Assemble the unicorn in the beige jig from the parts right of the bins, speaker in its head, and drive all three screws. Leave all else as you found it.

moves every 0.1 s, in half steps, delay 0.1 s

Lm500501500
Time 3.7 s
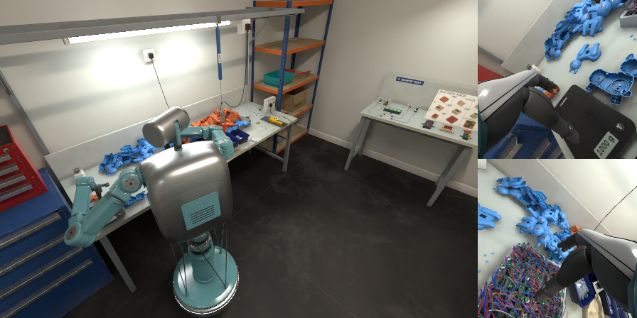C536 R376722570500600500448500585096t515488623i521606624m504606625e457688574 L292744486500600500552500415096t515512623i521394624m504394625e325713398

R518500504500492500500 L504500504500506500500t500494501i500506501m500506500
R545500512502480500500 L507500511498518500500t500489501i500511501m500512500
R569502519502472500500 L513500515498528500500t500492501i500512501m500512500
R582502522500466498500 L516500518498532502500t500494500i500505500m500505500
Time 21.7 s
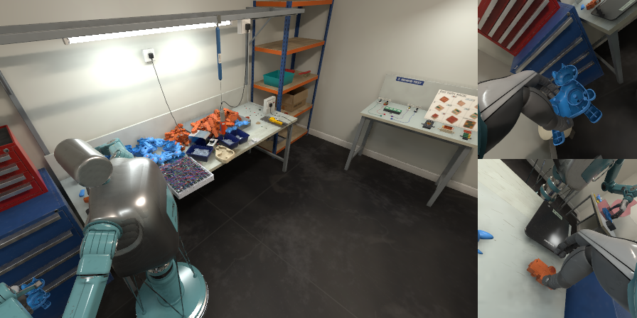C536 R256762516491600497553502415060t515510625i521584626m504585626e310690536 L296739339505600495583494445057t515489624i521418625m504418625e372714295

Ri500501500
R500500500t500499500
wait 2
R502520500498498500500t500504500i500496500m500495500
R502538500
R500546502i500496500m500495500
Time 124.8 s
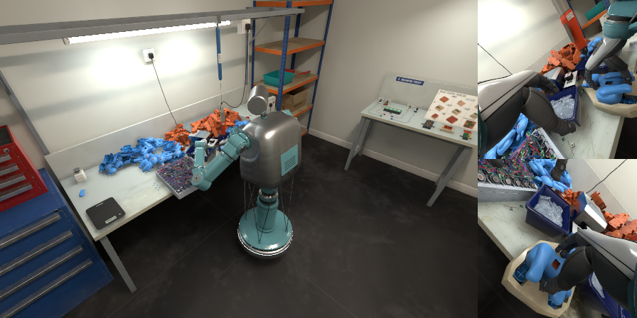C536 R465765633501600497415502553074t515502624i521590625m504592626e547734658 L434744611510592538523535409073t515496624i521409625m504408625e440728501

R525446494493500507500 L504516543525476488500t500494500i500505500m500505500
R547454488485502513500 L504516543527476489500t500495500i500505500m500505500
R568472484478502516500e572516521 L506516545527476489500t500495500i500505500m500505500
R578484481474504520500e595520519 L506516545525478490500t500495500i500505500m500505500
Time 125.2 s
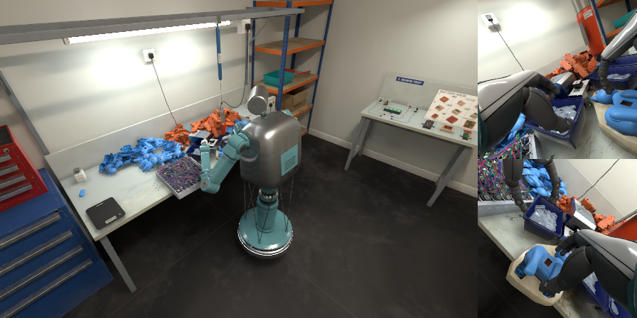C536 R472755631493599490416500554074t515502624i521591625m504592626e550734661 L435747621510582557542548423061t515490624i521415625m504414625e451741506

R578486485472504521500 L506516543523478490500i500505500m500505500
R569486491472504521500 L506514539523478490500t500496500i500505500m500505500
R552486499472504521500 L505510529517484494500t500496500i500505500m500505500
R537484510472504521500 L502508518510490497500t500496500i500505500m500505500
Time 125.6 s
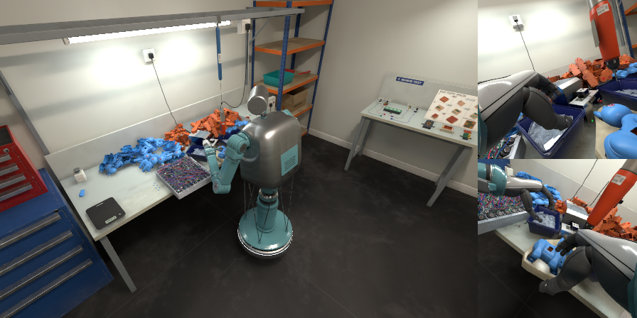C536 R488751628475592469418497557074t515502624i521591625m504592626e578737664 L437750631505570572558557441049t515485624i521422625m504421625e470752516

R520482520472504519500 Lt500497500i500505500m500505500
R507480531472504519500 L500502502502498498500t500496500i500505500m500505500
R494478540472504521500 Li500505500m500505500
R485476547472504523500 L500500502500500500500t500496500i500505500m500505500
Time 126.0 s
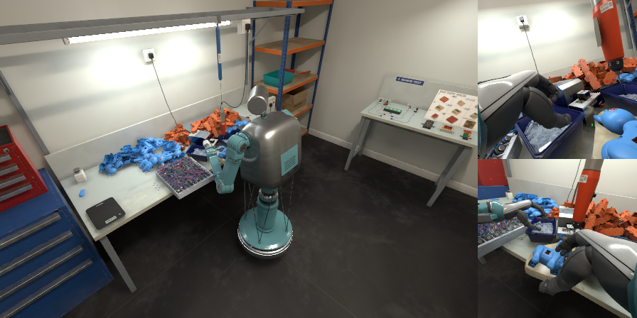C536 R489746633461578452420497560074t515502624i521591625m504592626e593733666 L436751632504568573560557444038t515480624i521428625m504427625e473753518

R482476546472504523500 Lt500497500i500505500m500505500
R480476546474504522500 Lt500496500i500505500m500505500
R479476548474504522500 Lt500496500i500505500m500505500
R479476548472504521500 Lt500496500i500505500m500505500
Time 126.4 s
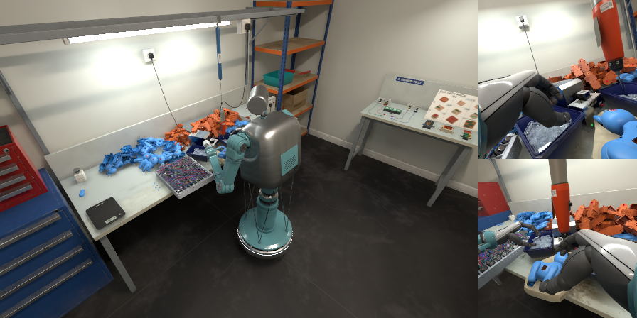C536 R485740643448560439422496562074t515502624i521591625m504592626e599729668 L436751632504568573559557444028t515476624i521434625m504433625e473753518

R482478546472504521500e511480511 Lt500496500i500505500m500505500
R482476546474504524500e505480513 Lt500496500i500505500m500505500
R480476546474506524500e501482514 Lt500496500i500505500m500505500
R480478544472504521500e494482518 Lt500496500i500505500m500505500
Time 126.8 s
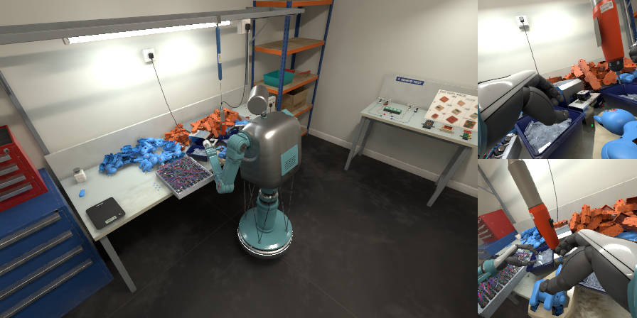C536 R480734653438537431425497566074t515502624i521591625m504592626e601725671 L436751632504568573559557444018t516472624i521440625m504439625e473753518

R480478544472504521500 Lt499496500i500505500m500505500
R480478546472506521500 Lt499496500i500506500m500505500
R480478544474506520500 Lt500495500i500506500m500505500
R482480538476504520500 Lt500495500i500505500m500505500
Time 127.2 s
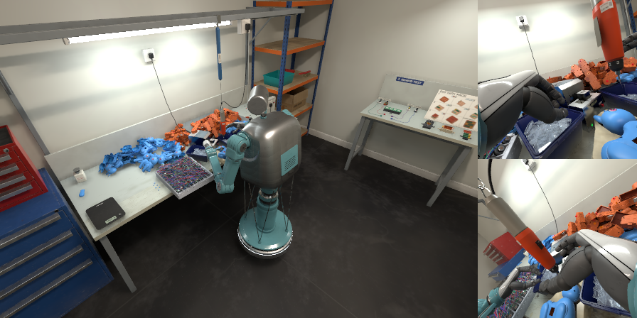C536 R476728662432513428427499569074t515502624i521591625m504592626e597727670 L436751632504568573559557444007t515467624i521446626m504445625e473753518

R487486527480502516500 Lt500495500m500505500
R492492517487502509500 Lt500495500
R495494508 Lt500495500
Lt500495500
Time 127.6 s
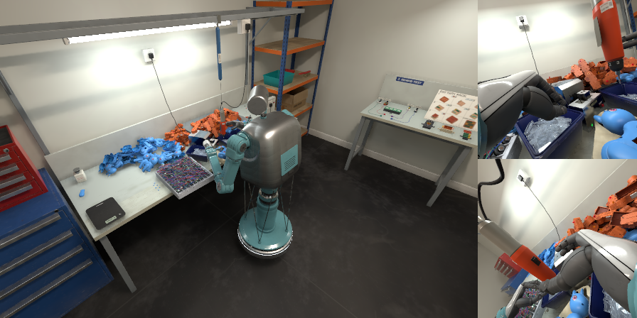C536 R474726667430500428428500570074t515502624i521591625m504592626e594734665 L436751632504568573559557444000t515462624i521449626m504450625e473753518

R500500500 Li500501500
Lt500496498i500504498m500501499
Lt501494498i499506498m500502499
R500500500500500502500 Lt500496498i499504498m500501499
hold
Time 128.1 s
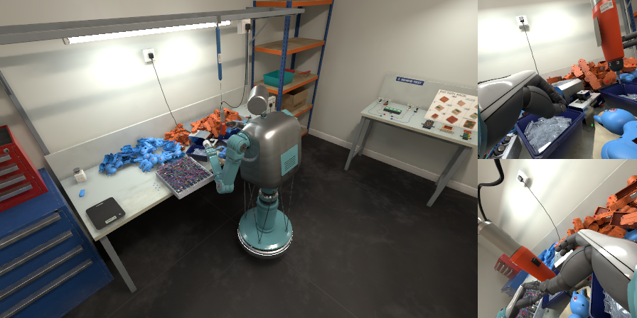C536 R473726667430500428428500570074t515502624i521591625m504592626e594734665 L436751632504568573559557444000t515459624i521450625m504450625e473753518

R500502498500500500500 Lt501497499i500503499
R496500496
R478500478
R458500458
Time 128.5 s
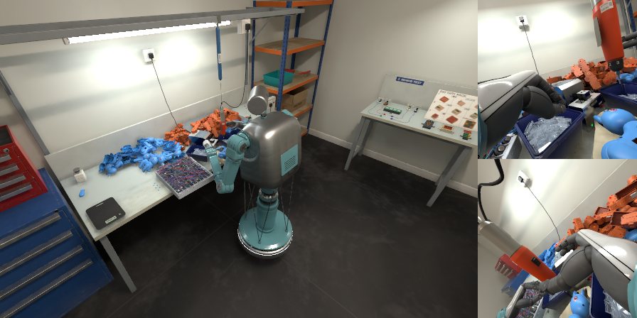C536 R473726666430500428428500570074t515502624i521591625m504592626e592734665 L436751632504568573559557444000t515459624i521449626m504451624e473753518

R443500442
R438502438
R449502447e453472532
R464500460500498500500e462508494
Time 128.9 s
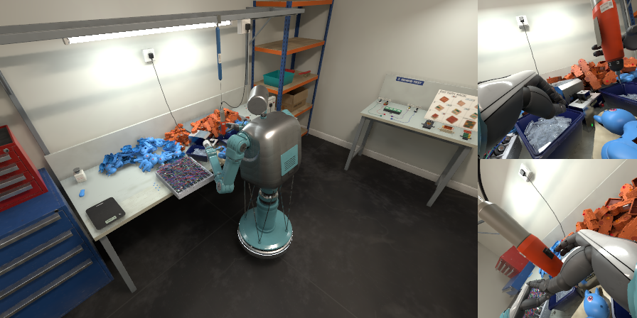C536 R462726655430500428428500570074t515502624i521591625m504592626e585731670 L436751632504568573559557444000t515459624i521449626m504451624e473753518

R471498467e467542463
R473500471e470546455
R476502478500502498500e474534461
R483502484e480522474
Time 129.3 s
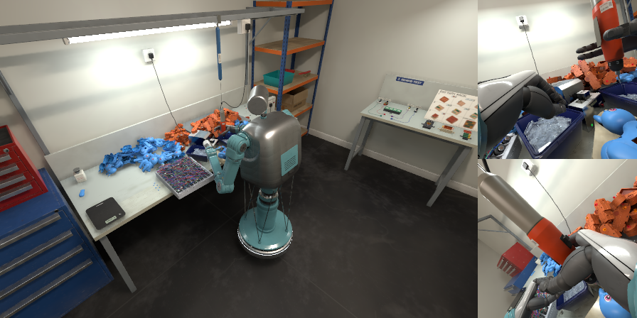C536 R454726647431500427427500569074t515502624i521591625m504592626e576738663 L436751632504568573559557444000t515459624i521449626m504451624e473753518

R493500491
hold
R500500500 L500498500
hold
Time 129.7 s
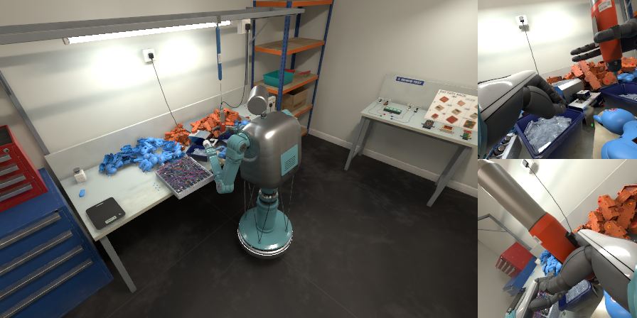C536 R453726645431500428428500569074t515502624i521591625m504592626e575739662 L436751632504568573559557444000t515459624i521449626m504451624e473753518

hold
Rt500498500i500487500m500487500
Ri501478501m500480501
Rt500499500i501474498m500476497
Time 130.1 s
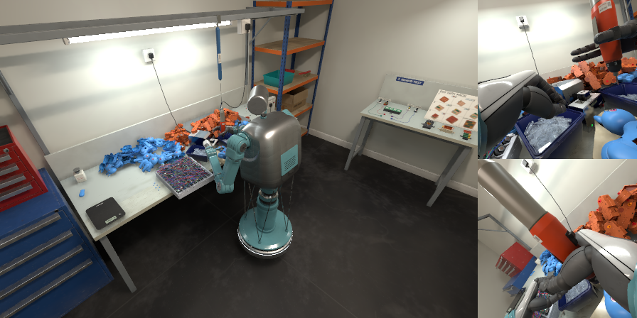C536 R453726645431500428428500569069t515501624i521584626m504585626e575739662 L436750632504568573559557444000t515459624i521449626m504451624e473753518

Ri500472494m501474491
Ri499473490m501475488
Ri498475488m501477486
Ri498482488m501480483
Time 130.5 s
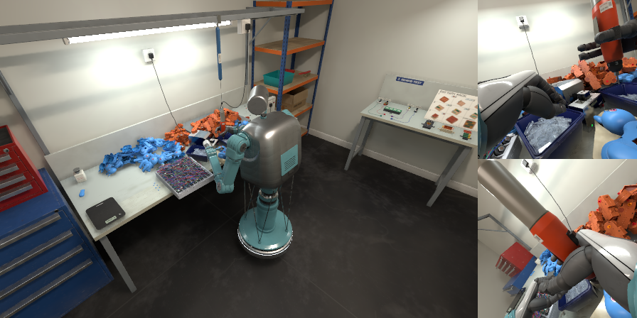C536 R453726645431500428428500569036t515501624i521550619m505553616e575739662 L436750632504568573559557444000t515459624i521449626m504451624e473753518

Ri499490491m501482482
Rm500485480
Rm500490481 Lt500497499i500502499
Rm500495485
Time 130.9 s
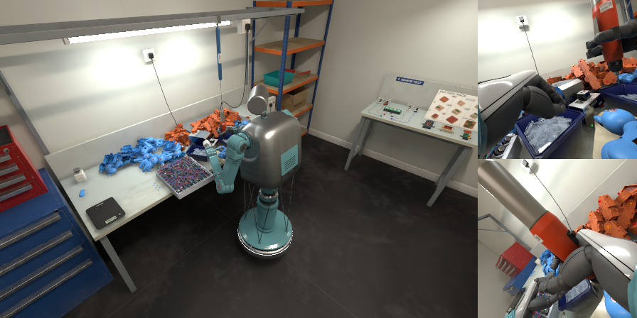C536 R453726645431500428428500569018t515501624i520536608m505531593e575739662 L436750632504568573559557444000t515459624i521450626m504451624e473753518

Rm500500488
Rm500504494 Li499503499
Rm500503492 Lt501497499
Rm500503491
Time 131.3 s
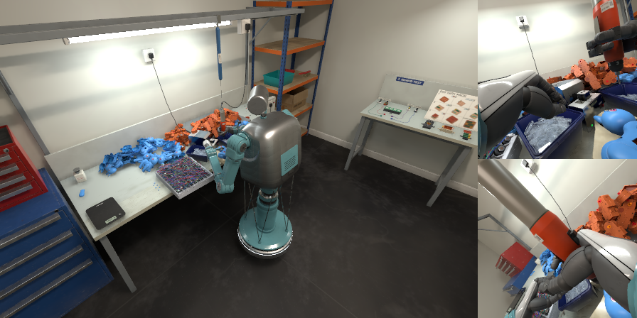C536 R453726645431500428428500569018t515500624i520536608m505530579e575739662 L436750632504568573559557444000t515459624i521449626m504451624e473753518

Rm500502490
Rm500502490 Li500503499
Rm501503490
Rm501503490
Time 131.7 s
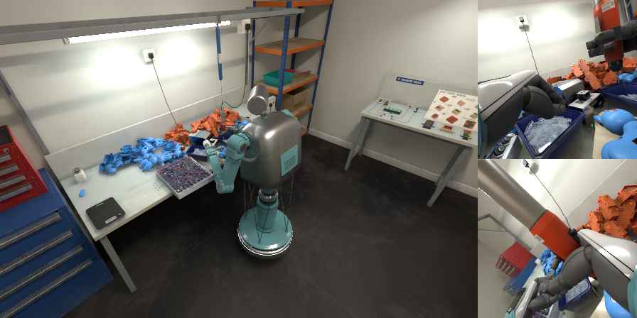C536 R453726645431500428428500569018t515500624i520536608m505531575e575739662 L436750632504568573559557444000t515459624i521449626m504451624e473753518

hold
Rt501505500
Rt503507499
Rt507506499
hold
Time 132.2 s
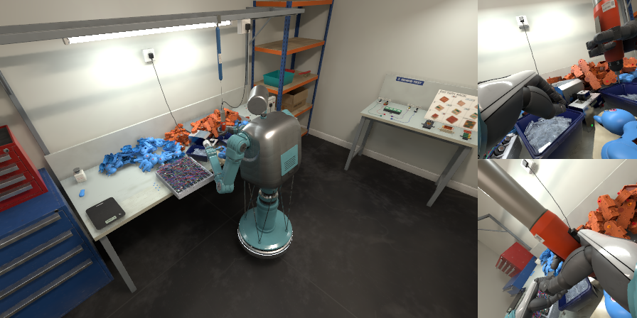C536 R453726645431500428428500569013t517505624i520536608m506531574e575739662 L436750632504568573559557444000t515459624i521449626m504451624e473753518

hold
R473512507
R446522515500498500500
R440526518e441416573
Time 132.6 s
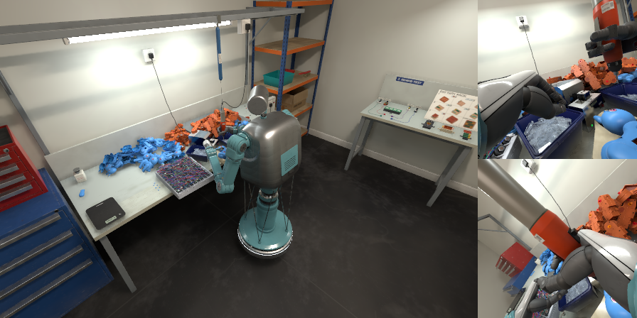C536 R451727646431500428428500569011t522507623i520536608m506531574e573738663 L437750632504568573559557444000t515459624i521449626m504451624e473753518

R454524522500502500500e443406567
R462522522e448428539
R464522515e450454515
R467520509e457474504
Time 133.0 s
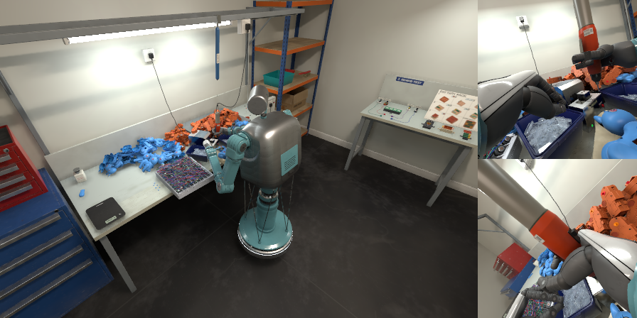C536 R440731650431499428428500569012t522507623i520536608m506531574e560721675 L437750632504568573559557444000t515459624i521449626m504451624e473753518

R475514508
R488508503
hold
hold
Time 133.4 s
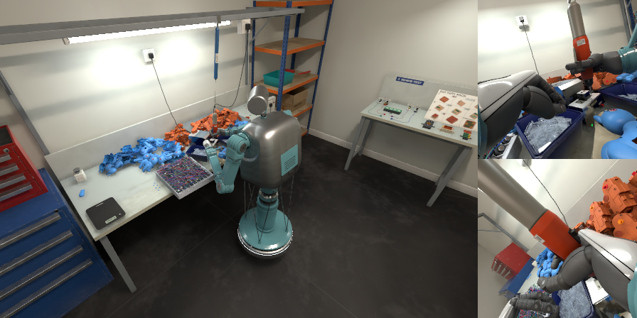C536 R435734651431499428428500569011t522507623i520536608m506531574e554717676 L436750632504568573559557444000t515459624i521449626m504451624e473753518

hold
hold
hold
hold
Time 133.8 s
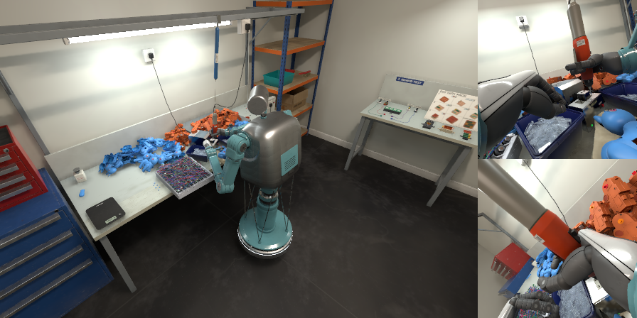C536 R435734651431500428428500569011t522507623i520536608m506531574e554718675 L436750632504568573559557444000t515459624i521449626m504451624e473753518

hold
hold
hold
hold
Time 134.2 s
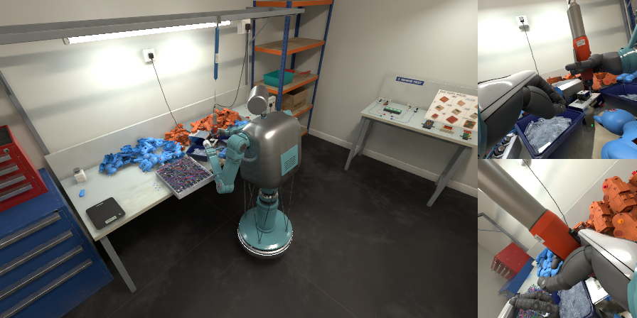C536 R435734651431500428428500569011t522507623i520536608m506531574e554718675 L436750632504568573559557444000t515459624i521449626m504451624e473753518

R496510502
R491520505
R494522503
R498516502502500500500
hold
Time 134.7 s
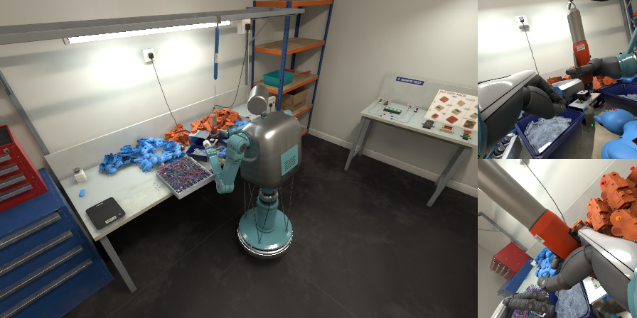C536 R434738652431500428428500569011t522507623i520536608m506531574e552717675 L436750632504568573559557444000t515459624i521449626m504451624e473753518

R500504498
hold
hold
hold
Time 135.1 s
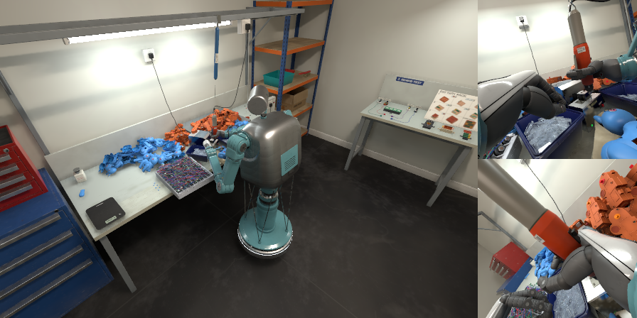C536 R434739652431500428428499569011t522507623i520536608m506531574e551718674 L436750632504568573559557444000t515459624i521449626m504451624e473753518

R502482496
R505466490
R510472481
R515492471
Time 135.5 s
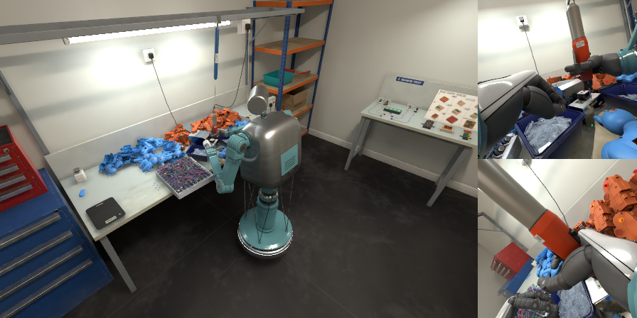C536 R435734650431500428428499569011t522507623i520536608m506531574e554720674 L437750632504568573559557444000t515459624i521449626m504451624e473753518

R517500467
R515500465
R516498463500498500500e526580436
R524500454
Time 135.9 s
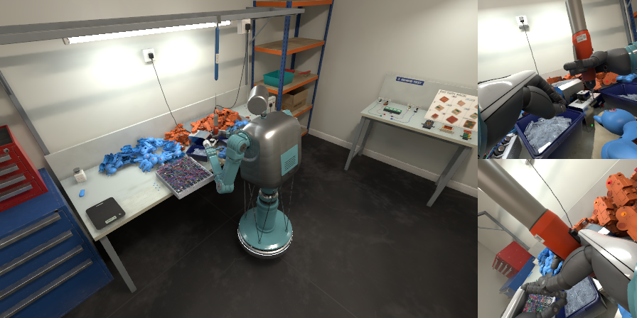C536 R438734642431500428428500569011t522507623i520536608m506531574e560733666 L436750632504568573559557444000t515459624i521449626m504451624e473753518

R534502443
R538504437
R537502433
R532504441
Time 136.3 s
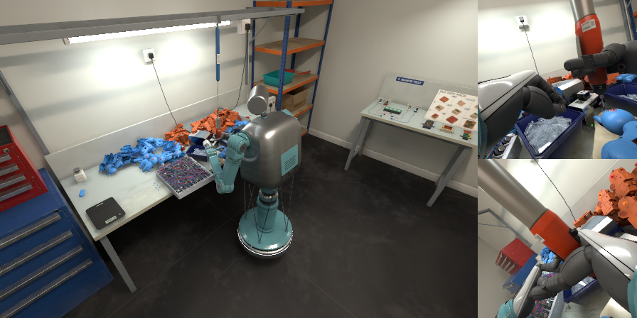C536 R446734629431500428428500569011t522507623i520536608m506531574e568749645 L436750632504568573559557443000t515459624i521449626m504451624e473753518

R520508460
R510510479500500500500
hold
R500502498
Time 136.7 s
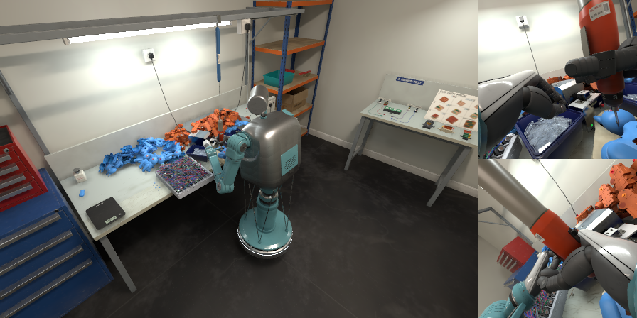C536 R449736624431500428428500569011t522507623i520536608m506531574e570752639 L436750632504568573559557444000t515459624i521449626m504451624e473753518

hold
hold
hold
R500516498
R500528496500502502500
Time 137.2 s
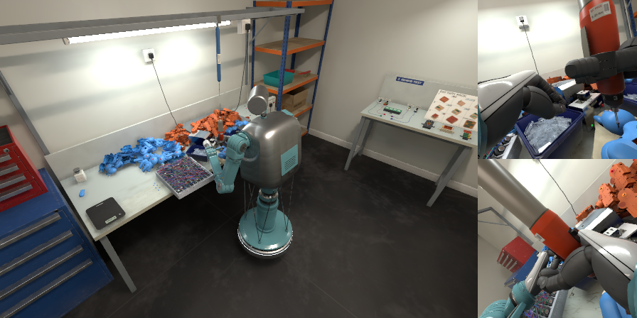C536 R449736624431500428428500569011t522507623i520536608m506531574e570752639 L436750632504568573559557444000t515459624i521449626m504451624e473753518

R500532496 Li500502499
R500526498
R500522500
R500518500
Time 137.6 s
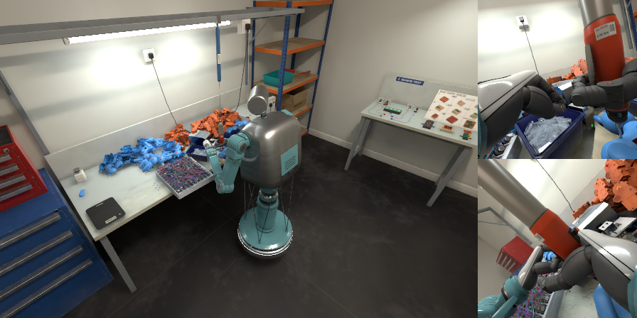C536 R449743623430499428428500570011t522507623i520536608m506531574e571751642 L436750632504568573559557444000t515459624i521449625m504451624e473753518

R498512500
hold
hold
hold
R500508498
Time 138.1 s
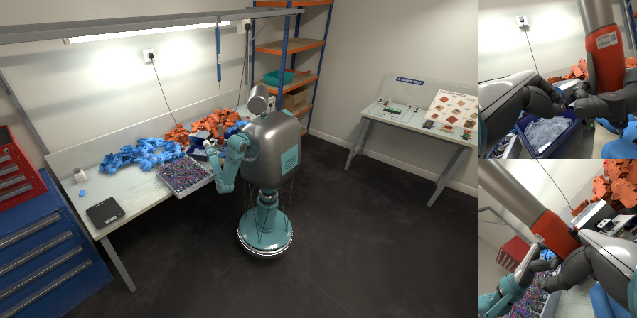C536 R449744623430499428428500570011t522507623i520536608m506531574e571750643 L436750632504568573559557444000t515459624i521449625m504451624e473753518

R500516498 Li499503499
R500518500
R500516502
hold
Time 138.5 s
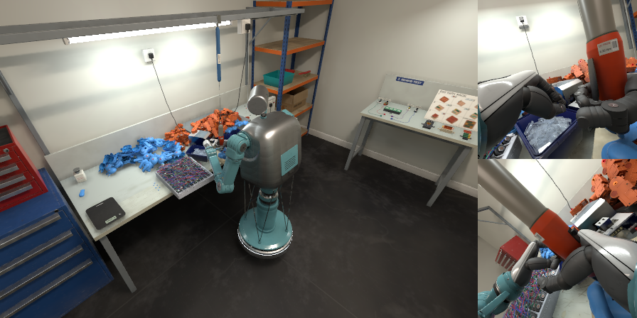C536 R449746623430499428428499570011t522507623i520536608m506531574e571750645 L437750632504568573559557444000t515459624i521449625m504451624e473753518

Rt487491500
Rt485489500
Rt488489499 Li500503499
Rt499495499i499496491
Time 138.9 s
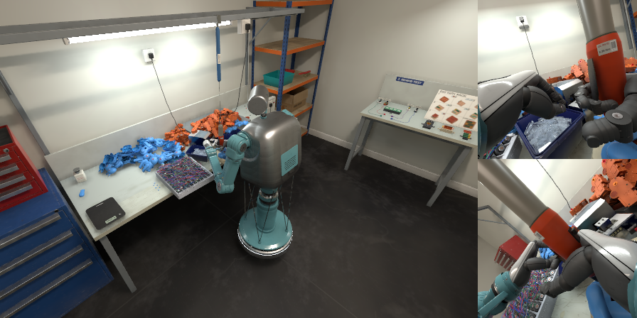C536 R449747624430500428428499570021t509497623i520536608m507531574e571750644 L437750632504568573559557444000t515459624i521449625m504451624e473753518

Rt506501500i499495490
Rt507509501i499495490
Rt507510501i499497490
Rt507508500i500498491
